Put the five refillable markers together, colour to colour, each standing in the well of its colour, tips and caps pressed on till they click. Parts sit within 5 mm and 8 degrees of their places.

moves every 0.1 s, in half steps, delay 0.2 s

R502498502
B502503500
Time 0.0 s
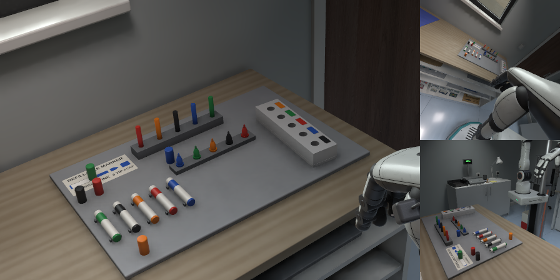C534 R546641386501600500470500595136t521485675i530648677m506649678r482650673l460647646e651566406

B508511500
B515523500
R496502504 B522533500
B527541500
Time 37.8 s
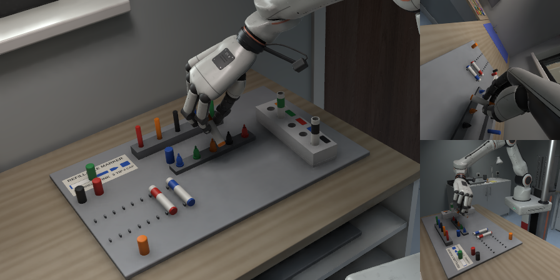C534 R489684544475590535416498446013t521551677i533584678m509586678r486559585l469557577e571578460

R565492553526500516500
R563494553526500516500
R565496555526500516500
R569496559528502516500
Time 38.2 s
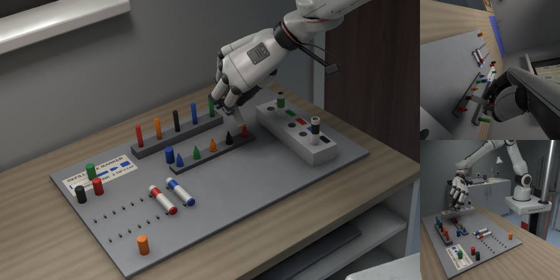C534 R502682556465578552416498446013t521551677i533584678m509586678r486559585l469557577e578576460

R569498559526502516500
R561504555522500512500
R549510545514500508500
R526508524
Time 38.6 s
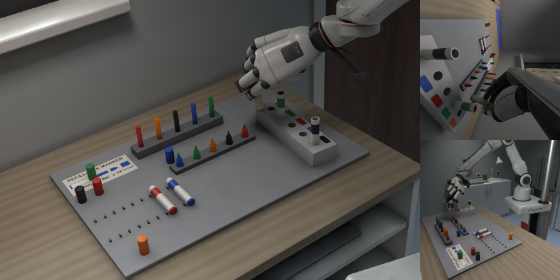C534 R516681570457562565416499446013t521551677i533584678m509586678r486559585l469557577e583578465

hold
R500498498502502498500
hold
hold
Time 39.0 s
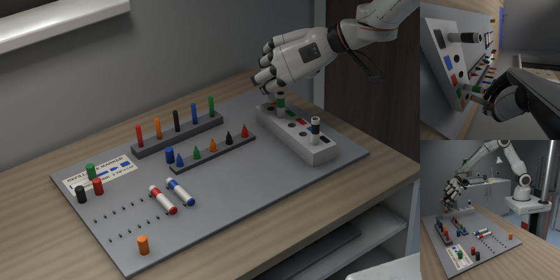C534 R519682573456560567416499446013t521551677i533584678m509586678r486559585l469557577e585580467

hold
hold
R500498496
R498496496
hold
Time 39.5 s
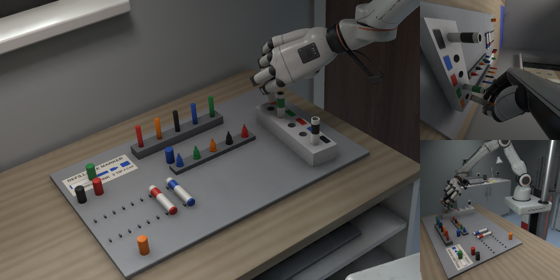C534 R519682573457560567416499446013t521551677i533584678m509586678r486559585l469557577e584579467

hold
hold
R502512500504498506500t501506498
R502524500506498510500
R502524500
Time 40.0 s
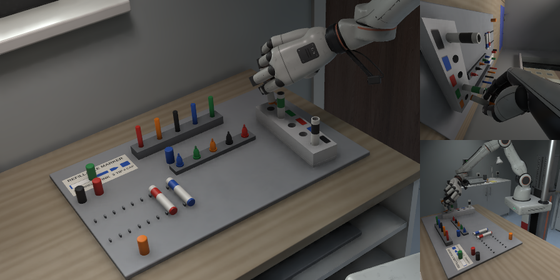C534 R518682573456559568416499446013t521551677i533584678m509586678r486559585l469557577e584580468

R502512500
R498506502
R496504506
R498502504502500502500
